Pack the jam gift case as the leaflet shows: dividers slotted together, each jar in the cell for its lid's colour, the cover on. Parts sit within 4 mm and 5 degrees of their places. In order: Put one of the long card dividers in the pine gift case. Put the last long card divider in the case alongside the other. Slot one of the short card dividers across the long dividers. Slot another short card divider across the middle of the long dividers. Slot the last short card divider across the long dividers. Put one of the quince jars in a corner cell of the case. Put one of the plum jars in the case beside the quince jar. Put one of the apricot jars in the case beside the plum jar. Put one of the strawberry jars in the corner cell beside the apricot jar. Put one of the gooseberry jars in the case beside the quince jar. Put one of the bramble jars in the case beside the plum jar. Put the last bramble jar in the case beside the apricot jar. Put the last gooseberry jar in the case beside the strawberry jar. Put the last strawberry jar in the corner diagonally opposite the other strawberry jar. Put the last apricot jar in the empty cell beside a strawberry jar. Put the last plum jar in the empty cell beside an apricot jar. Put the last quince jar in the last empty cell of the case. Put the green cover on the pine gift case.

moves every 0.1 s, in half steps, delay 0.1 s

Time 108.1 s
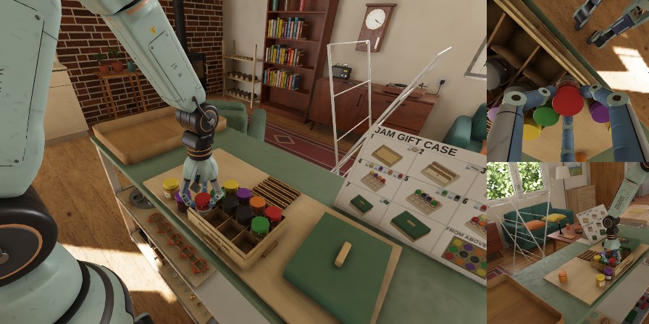C534 R470614370499600498412500548040t500472646i525514646m476514645e441479333

R498514500
hold
hold
Rt500510496i487492494m513494495
Rt500501500i499500500m501500500
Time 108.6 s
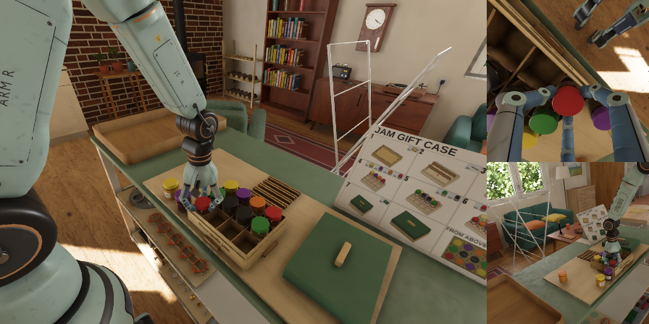C534 R470616370499600499412500548040t500472646i525514646m476514645e442480334

Rt500498500i502501500m498501500
R500496500t500496500i503502500m496502500
R500476502t500489500i509505500m491505500
R499456510t500486500i512507500m488507500
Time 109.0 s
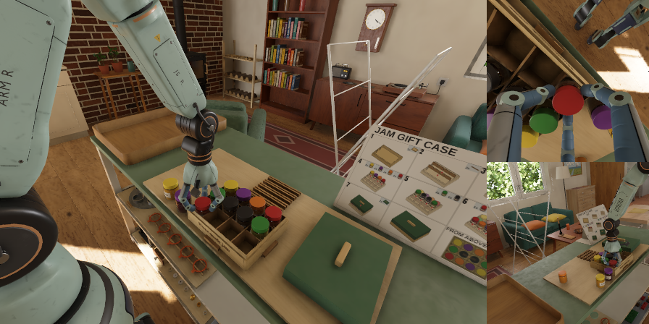C534 R470615370499600499412500548047t500468646i528516646m473516646e441480334

R491460544t500490501i509505501m491506501
R485476581m495503501
R482492603i501501500
R482500605
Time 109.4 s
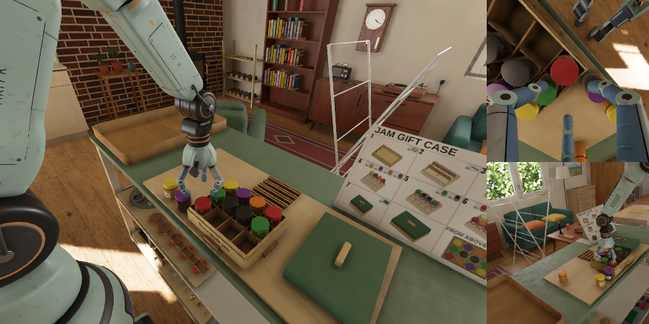C534 R467607386500600498412500548071t500456647i538522647m463522647e438480337

R482502601502500500500
R482502603
R482504605
R482504605
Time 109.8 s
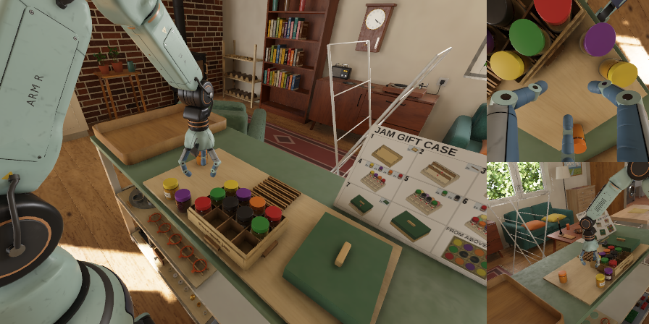C534 R463608408500600498412500548071t500456647i538522646m462522647e439487350

R482504605
R480504605
R480504603
R482502601504500498500
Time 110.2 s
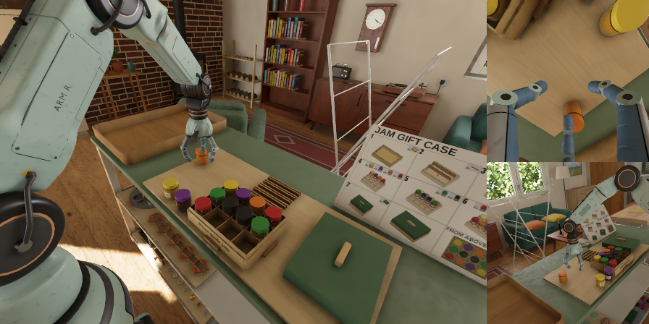C534 R459608428499600498412500548071t500456647i538522646m462522647e439494360

R485502593
R485502579
R491502548
hold
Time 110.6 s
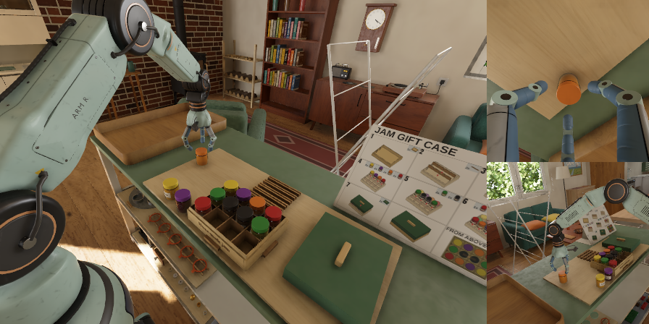C534 R456609447500600499412500548071t500456647i538522646m462522647e438506372

hold
hold
R500522498t500506500i495497500m505497500
R500544498t500512500i490494500m511494500
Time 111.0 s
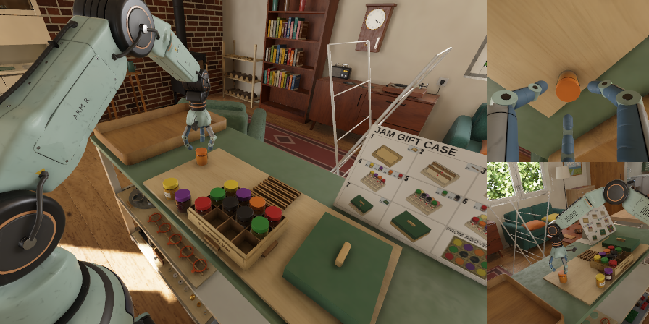C534 R456609447500600500412500548071t500456647i538522646m462522647e437506372

R500544498t500512500i490494500m511494500
R500530500t500512500i490494500m511494500
R500518498t500505499i495497499m505497499
Rt500512496i486492495m514491494
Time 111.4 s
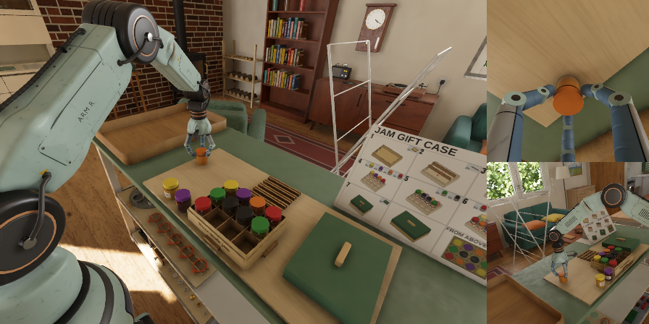C534 R456617447500600500412500548044t500470647i527515647m474515647e438510375

Rt500518493i478488490m522487489
Rt500518493i478487490m523486489
R500496500t500518493i478488490m523486489
R500472500t500517493i479488490
R500444502i480489490m522487489
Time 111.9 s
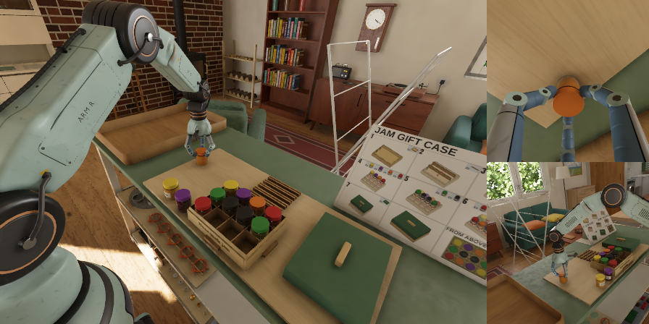C534 R456615447500600500412500548040t500472646i525514646m475515646e438509374

R498416500m521487490
R500400494
R510416465
R520440431t500516494i481489491
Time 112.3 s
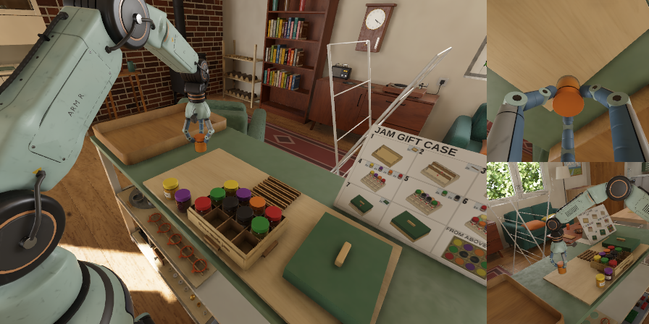C534 R457597444500600500412500548040t500472646i524514646m475515646e437500367

R527470407
R530492400
R528502397
R528502397
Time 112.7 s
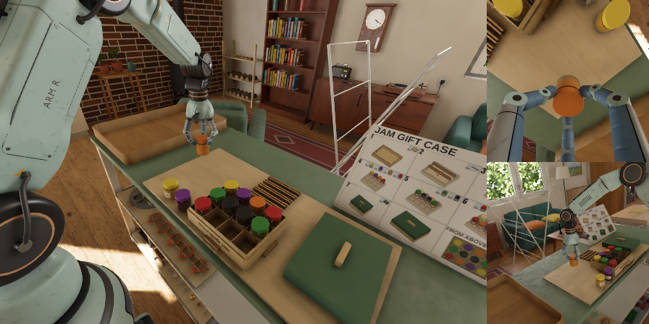C534 R463594423500600501412500548040t500472646i525514646m475515646e437487351

R528500395
R530500396
R530502396
R530502396
